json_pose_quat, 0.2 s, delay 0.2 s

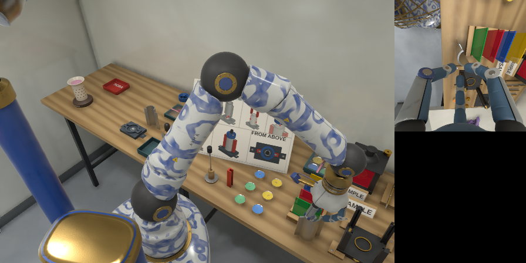R 185 -420 149, 12 2 -99, 62 -78 6, 19, tips 0 -18 147, 15 9 146, -16 9 146. Base. Camera -355 -222 885, 74 18 -65, 20 -98 -5
{"arm": {"position": [0.185, -0.420, 0.149], "rotation": [0.011, 0.942, 0.331, 0.062], "gripper": 0.019, "thumb": [0.000, -0.018, 0.147], "index": [0.015, 0.009, 0.146], "middle": [-0.016, 0.009, 0.146]}, "base": [0.000, 0.000, 0.000]}

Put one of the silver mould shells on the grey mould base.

{"arm": {"position": [0.186, -0.415, 0.117], "rotation": [0.012, 0.950, 0.305, 0.062], "gripper": 0.020, "thumb": [0.000, -0.017, 0.147], "index": [0.016, 0.009, 0.147], "middle": [-0.016, 0.009, 0.147]}}
